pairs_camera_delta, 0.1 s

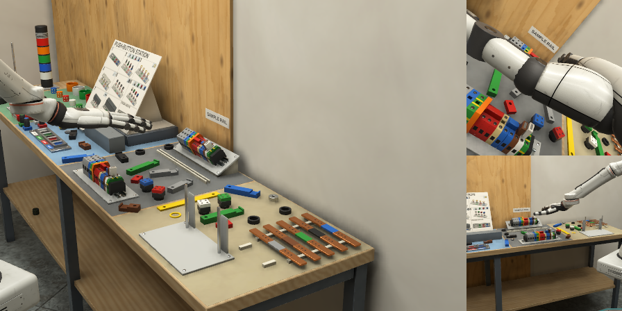R -368 -2 1836, 28 82 49, 78 -49 39, 136, tips 171 49 70, 38 204 138, 6 218 144, -25 205 139, -56 173 124. Base. Camera 1532, 0 -94 -34

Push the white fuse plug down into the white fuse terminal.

position x=+10 y=+14 z=+14 rotation rx=+1.7 ry=-0.5 rz=-1.7 thumb thumb_x=+5 thumb_y=-26 thumb_z=-15 index index_x=+0 index_y=+0 index_z=+0 middle middle_x=+0 middle_y=-1 middle_z=+1 ring ring_x=+0 ring_y=+0 ring_z=+0 little little_x=+1 little_y=+0 little_z=+0 | base forward=+0 left=+0 turn_left=+0.0
